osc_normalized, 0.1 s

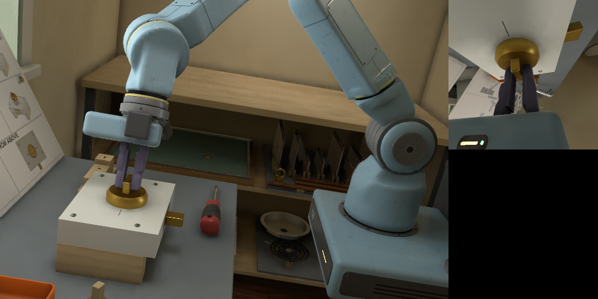R 527 322 112, 1 38 -93, -100 0 -1, 10. Camera 414 990 411, -1 -95 -33, -99 -4 16

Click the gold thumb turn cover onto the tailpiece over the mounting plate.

[-0.002, 0.001, -0.025, 0.000, 0.000, 0.000, 1.00]
